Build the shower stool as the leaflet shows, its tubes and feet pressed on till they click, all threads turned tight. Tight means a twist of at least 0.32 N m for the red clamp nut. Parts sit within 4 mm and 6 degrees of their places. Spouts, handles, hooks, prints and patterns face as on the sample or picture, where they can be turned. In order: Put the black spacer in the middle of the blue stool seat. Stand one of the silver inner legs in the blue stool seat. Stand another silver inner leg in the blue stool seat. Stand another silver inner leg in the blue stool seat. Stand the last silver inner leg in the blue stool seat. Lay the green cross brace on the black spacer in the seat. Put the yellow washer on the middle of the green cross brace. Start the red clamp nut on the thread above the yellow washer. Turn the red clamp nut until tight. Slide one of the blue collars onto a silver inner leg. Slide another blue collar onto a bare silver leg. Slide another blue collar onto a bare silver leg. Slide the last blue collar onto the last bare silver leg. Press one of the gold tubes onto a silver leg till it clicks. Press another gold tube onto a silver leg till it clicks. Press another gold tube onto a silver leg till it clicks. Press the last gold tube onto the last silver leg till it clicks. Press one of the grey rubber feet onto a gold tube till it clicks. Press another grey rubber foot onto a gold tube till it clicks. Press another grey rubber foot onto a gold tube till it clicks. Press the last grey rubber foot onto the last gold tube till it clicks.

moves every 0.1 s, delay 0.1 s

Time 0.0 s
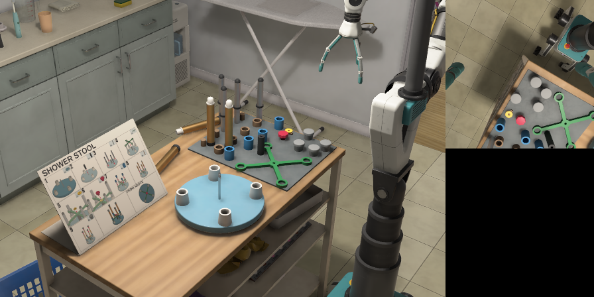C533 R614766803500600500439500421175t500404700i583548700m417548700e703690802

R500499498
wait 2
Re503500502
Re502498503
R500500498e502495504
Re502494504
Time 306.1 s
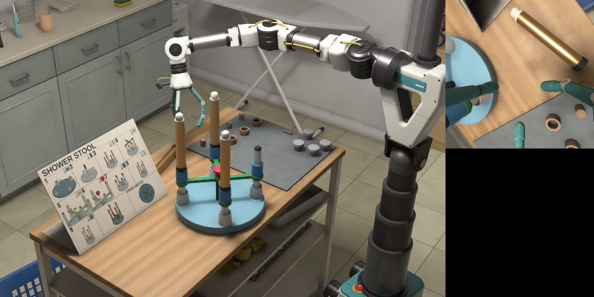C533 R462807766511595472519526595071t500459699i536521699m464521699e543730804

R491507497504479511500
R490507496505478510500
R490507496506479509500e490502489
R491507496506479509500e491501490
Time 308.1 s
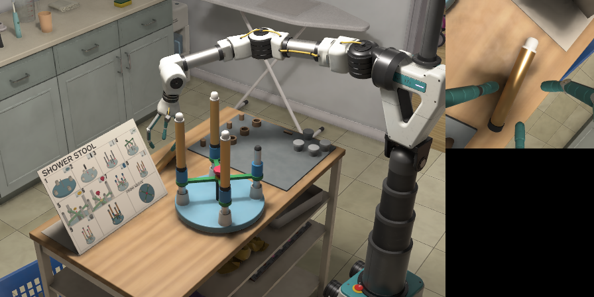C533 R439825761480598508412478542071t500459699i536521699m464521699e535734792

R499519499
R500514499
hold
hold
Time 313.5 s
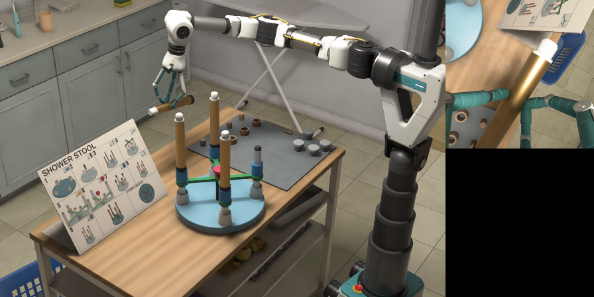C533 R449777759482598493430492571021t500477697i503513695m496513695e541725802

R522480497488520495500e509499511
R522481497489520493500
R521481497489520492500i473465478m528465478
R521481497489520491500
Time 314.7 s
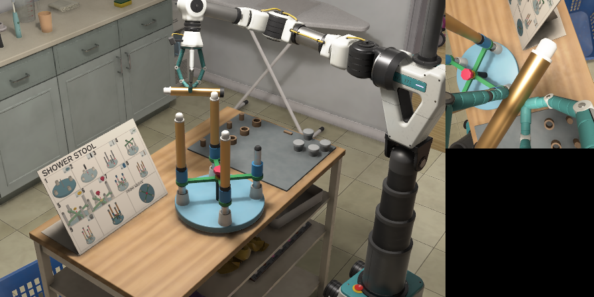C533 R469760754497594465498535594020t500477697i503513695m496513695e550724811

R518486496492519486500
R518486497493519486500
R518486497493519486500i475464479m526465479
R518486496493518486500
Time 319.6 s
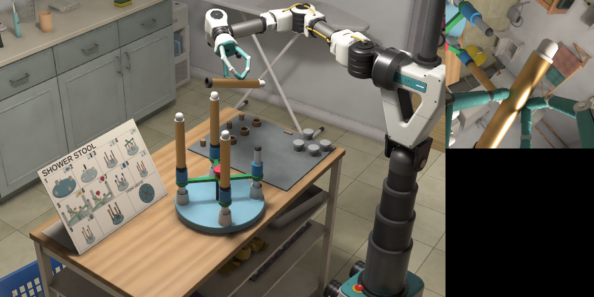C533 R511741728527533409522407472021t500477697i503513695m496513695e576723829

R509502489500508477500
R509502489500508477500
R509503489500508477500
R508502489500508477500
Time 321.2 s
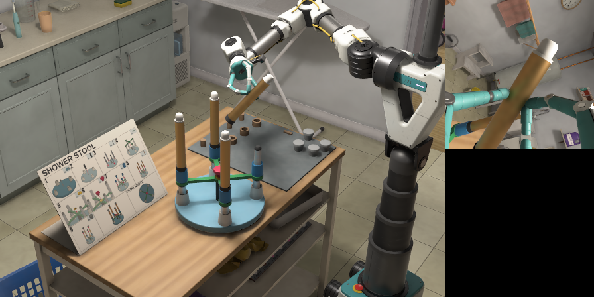C533 R520746713516508402419444482021t500477697i503513695m496513695e583716832

R508505487499505476500
R508505487500506476500e500499499
R508505488499505476500e502499501
R508504488499505476500e502499501
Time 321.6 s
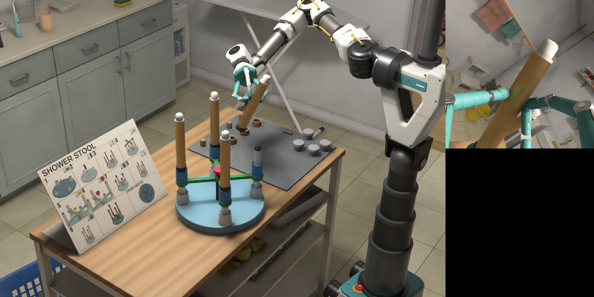C533 R522747708512503401406469488021t500477697i503513695m496513695e583715832

R508506489499505477500
R507508489500505479500
R507511491500504482500
R505516493500503488500
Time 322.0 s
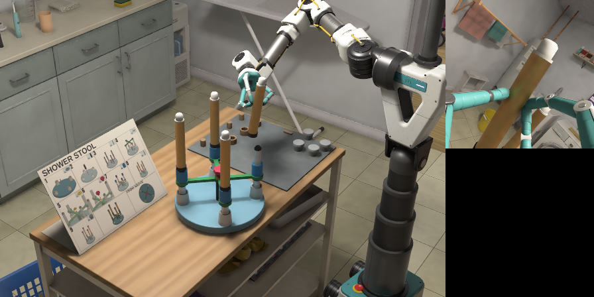C533 R524750705507500400400494493021t500477697i503513695m496513695e584715832

R503519495
R502515497
Ri468469476m533470476
hold
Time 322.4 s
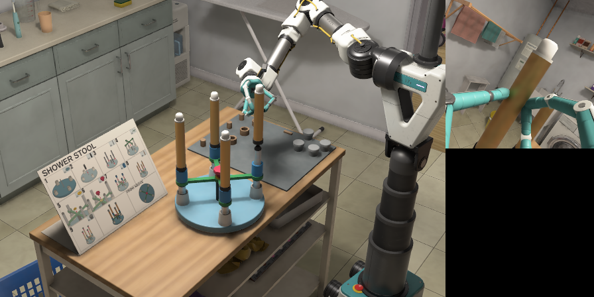C533 R524755704505500400400500495021t500477697i503513695m496513695e582715831

hold
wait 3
R500499499
hold
hold
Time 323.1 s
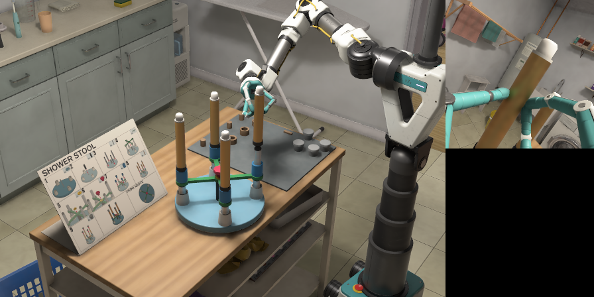C533 R524756704505500400400499495021t500477697i503513695m496513695e582715831

hold
hold
R503503501
R503506502499500500500
R503508502
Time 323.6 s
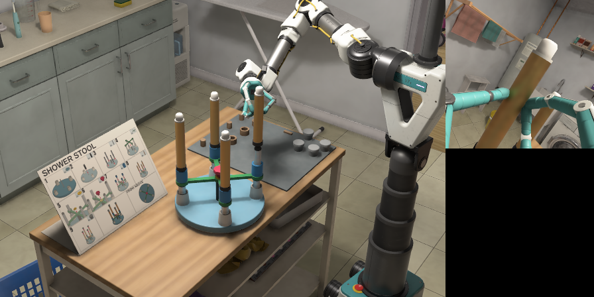C533 R524757704505500400400500495021t500477697i503513695m496513695e582716831

R502508501
R501508500
R501507500
R501504499
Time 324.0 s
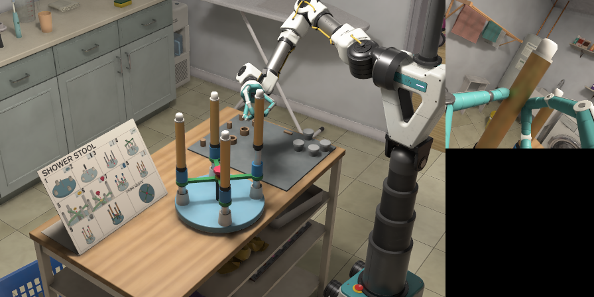C533 R524760705505499400400500495021t500477697i503513695m496513695e581716831

R502502499
hold
hold
hold
R501508499e496506499
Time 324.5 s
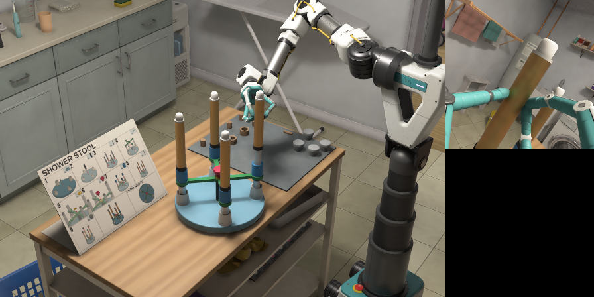C533 R525761705505499400400500495021t500477697i503513695m496513695e580716831

R501517499
R501527499
R501531500
R502528500
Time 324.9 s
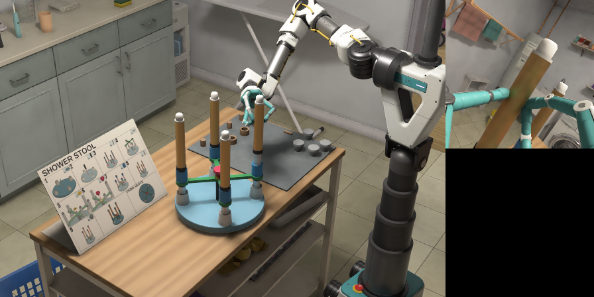C533 R525768705505499400400500495021t500477697i503513695m496513695e577719830

R501522499
R501516499
R502513499
R501512500
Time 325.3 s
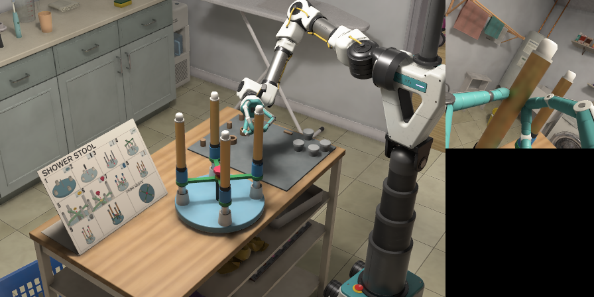C533 R525775705505499400400500495021t500477697i503513695m496513695e574721828

R501511500
R501512500
R500512500
R499511500
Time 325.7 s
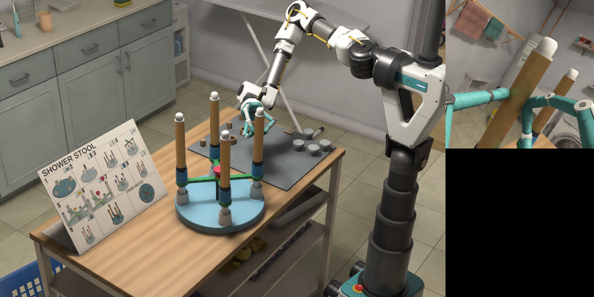C533 R525777705506497400400499494021t500477697i506513696m499514694e572721827

Rm529470478
hold
hold
R499504500
R499501500
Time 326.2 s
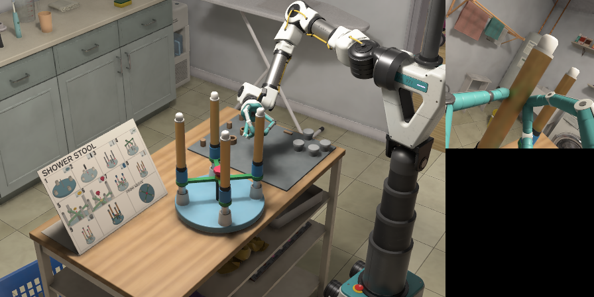C533 R525777705506497400400500494021t500477697i506513696m500513694e572722827

R499498500e505500503
R500496500
R500495499
R501496499
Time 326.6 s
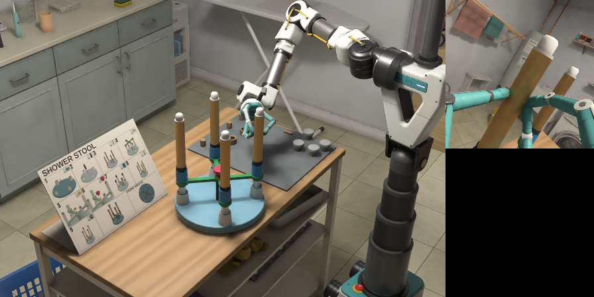C533 R525777705505499400400500495021t500477697i505513696m498513694e573721828

hold
hold
R502498499t500542483i465473476m531472478
Rt500530490i477481486m519479488
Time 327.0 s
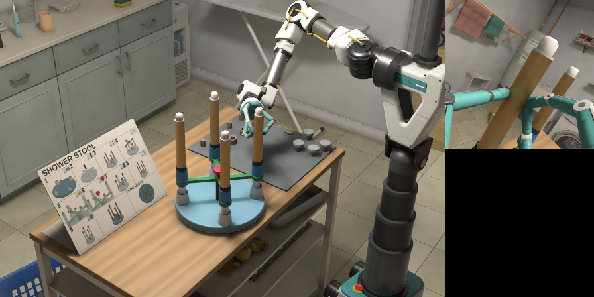C533 R525776705505499400400500495021t500478697i504514696m497514694e574721828

R502499499t500505499i504496499m493493500
R501500501t500487502i523507504m474504505
R501500510t500485502i525509504m472506505
R500500521t500485502i524506503m475507504
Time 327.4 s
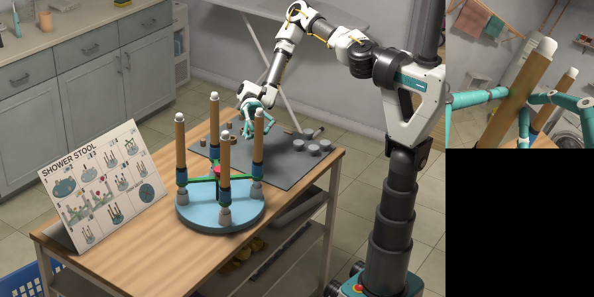C533 R525777706505499400400500495056t500464699i526521699m472518699e574721828

R499495531501499502500t500495501i510500501m491503501
R498491537503498504500t500501500i503498500m498500500
R497494536507495509500
R496500533510493514500e507492502
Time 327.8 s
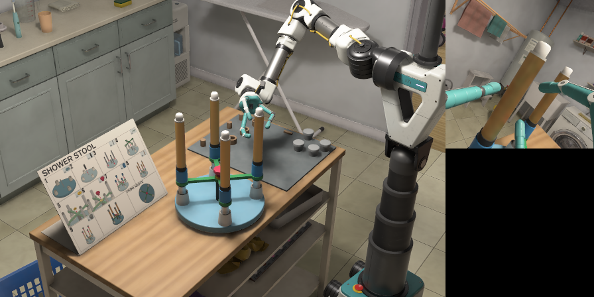C533 R524775717507503400400495493063t500463700i533519700m467519700e579717830

R495505530512491517500m501499500e502495500
R494507529513490517500e499496499
R494508528514489517500
R494508527514489517500
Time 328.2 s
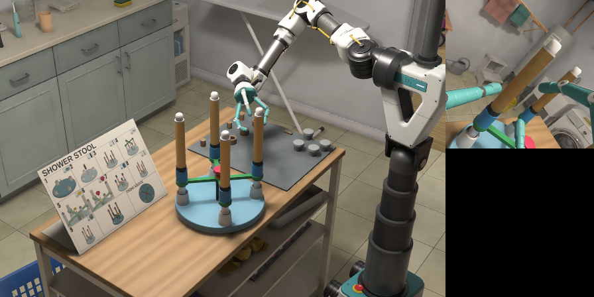C533 R522779728516519403405478480062t500463700i532519700m468519700e580714830

R494508526514489517500
R494508526515489517500
R493507526515489516500
R493507526515489516500
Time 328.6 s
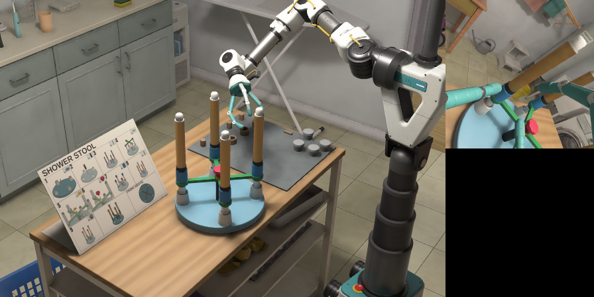C533 R520783738522539411414464463062t500463700i532519700m468519700e580711830

R493507526515488516500
R493507525516488515500e495497497
R493506525516488515500
R492506524516488514500
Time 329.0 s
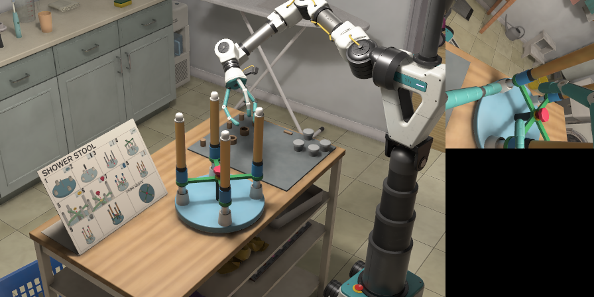C533 R517788749525561425430458442062t500463700i532519700m468519700e579709829

R492505524516488514500
R492505524516488514500
R491504524517488514500
R491503524517487513500
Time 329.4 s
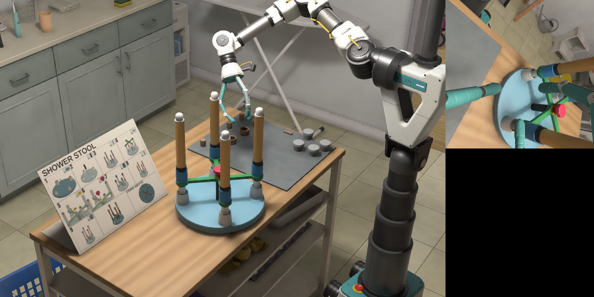C533 R514791757523576439444459428062t500463700i532519700m468519700e579705828

R490503523517487513500
R490502523517487513500
R489502523517487512500e495494496
R489501523518487512500e495495496
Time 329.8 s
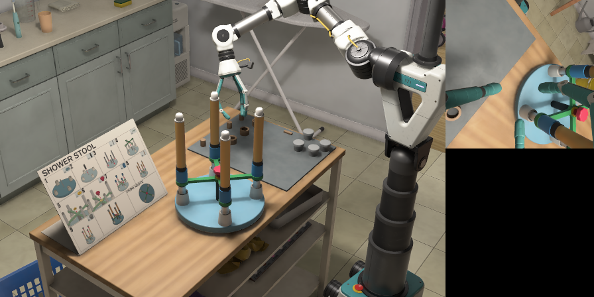C533 R509793768518591462465469412062t500463700i532519700m468519700e578702827

R488500523518487512500
R488499523518487512500
R488498523518488511500
R487498523518488511500
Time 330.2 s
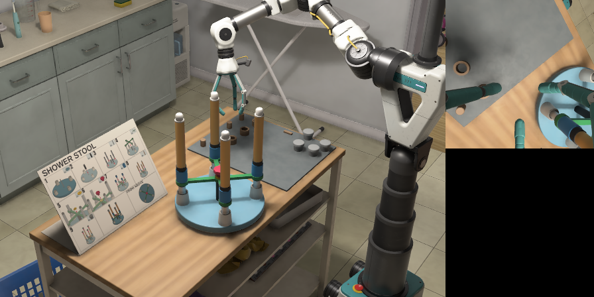C533 R505794776510598481480483404062t500463700i532519700m468519700e577698825

R487501521517488510500
R489505517514490508500
R494512511509493505500
R498517506505497503500
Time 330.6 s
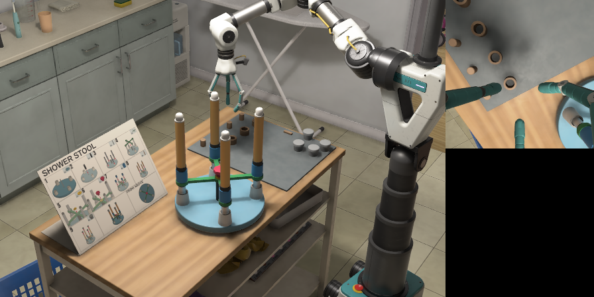C533 R500796784501600499493499400062t500463700i532519700m468519700e576696824

R500515502
hold
hold
hold
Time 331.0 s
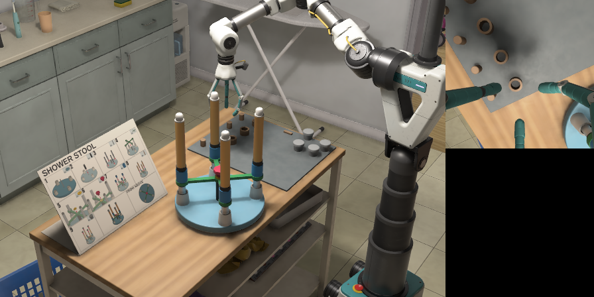C533 R500800785500600500494500400062t500463700i532519700m468519700e575696823

hold
R501497500
R501492500e496488497
R501484500e495473493
R501475499e495461491
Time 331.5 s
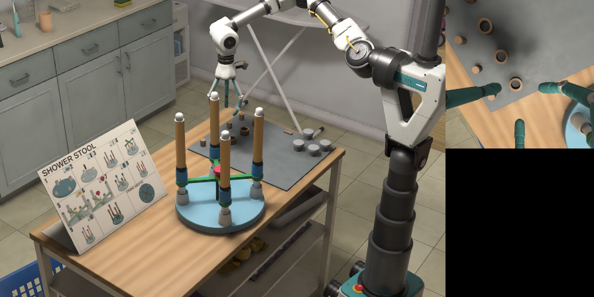C533 R499797785500600500493500400062t500463700i532519700m468519700e575692822

R502469499e495457490
R502466499e496457490
R501470500e496462492
R501473499e495467493
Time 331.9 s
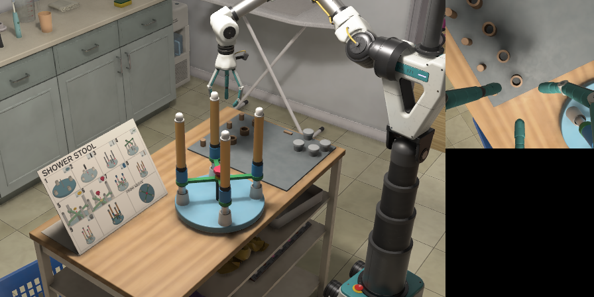C533 R500787785500600500494500400062t500463700i532519700m468519700e574677819

R501474499e495469494
R501474499e495469495
R502472499e495467494
R502472499e495467493
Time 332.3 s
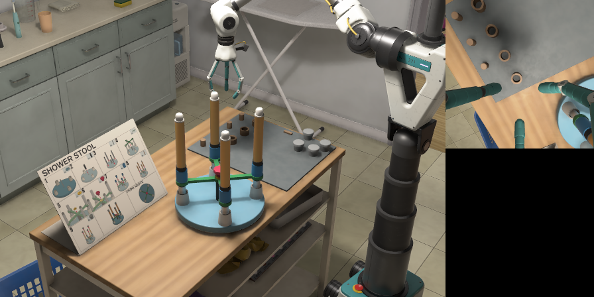C533 R499779785500600500494500400062t500463700i532519700m468519700e573664817

R502473499e495467493
R501475500e494467492
R501478500e492468492
R501485500e491475491
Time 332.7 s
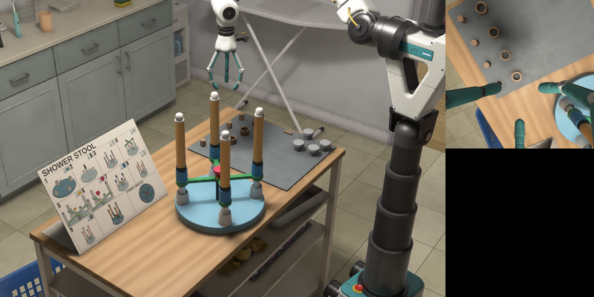C533 R499770785500600500494500400062t500463700i532519700m468519700e572651814

Re493486493
hold
hold
hold
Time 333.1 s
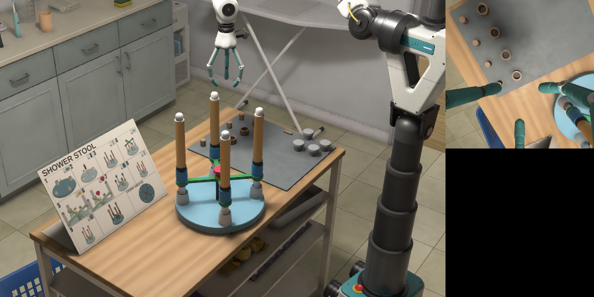C533 R499769785500600500494500400062t500463700i532519700m468519700e571647811

hold
B501501498
B504504490
B508509480
B513514469
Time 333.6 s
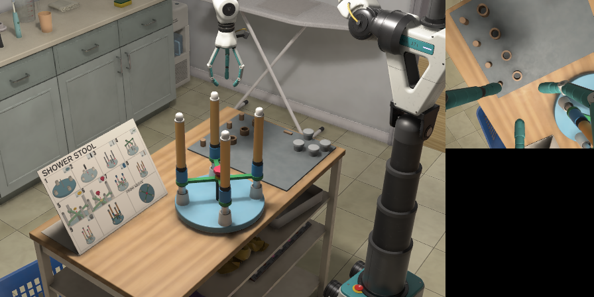C533 R501769787500600500492500400062t500463700i532519700m468519700e574646811

B518518459
B522521449
B525524441
B528527435
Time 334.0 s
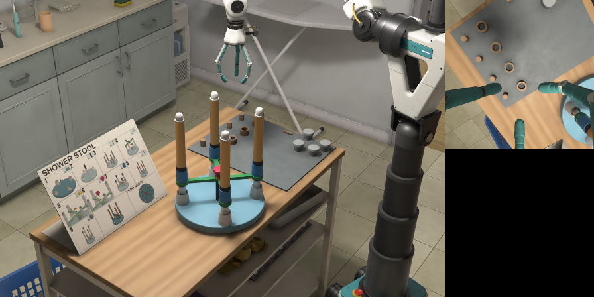C533 R512769795500600500478500402062t500463700i532519700m468519700e589646809

B530529430
B532530425
B534531422
B535532421
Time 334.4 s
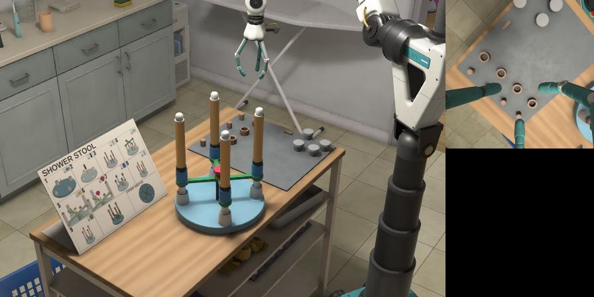C533 R535768806500600500455500411062t500463700i532519700m468519700e611646803

B535532421
B533531423
B532530426
B530528431
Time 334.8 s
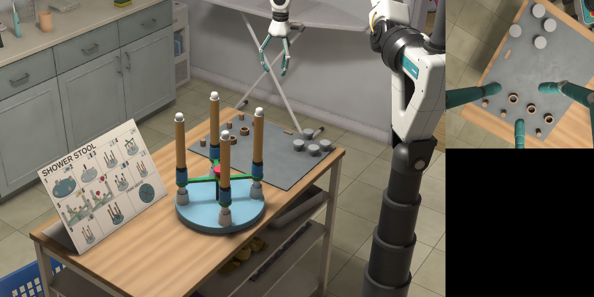C533 R555768811500600500437500422062t500463700i532519700m468519700e632647791

B527525438
B523522445
B520519453
B516516463
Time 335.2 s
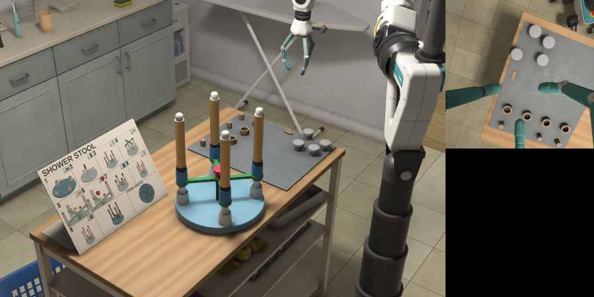C533 R576768813500600500423500436062t500463700i532519700m468519700e644647779

B511512473
B506507483
hold
hold
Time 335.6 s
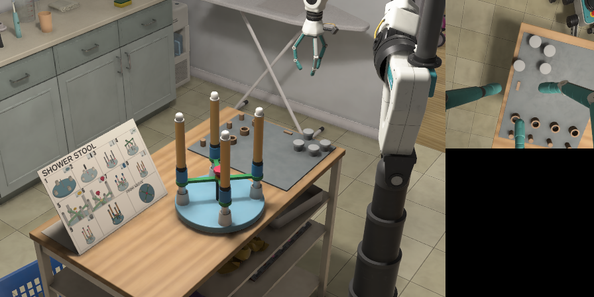C533 R582768812500600500420500440062t500463700i532519700m468519700e648647775

hold
hold
hold
hold
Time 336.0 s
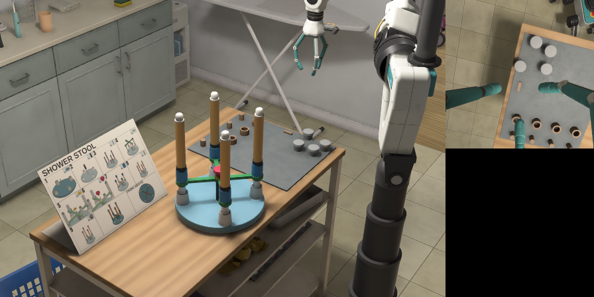C533 R582769813500600500420500440062t500463700i532519700m468519700e648647775

R500488496
R499481495500499500500
R498484493500494500500
R498495491500488500500
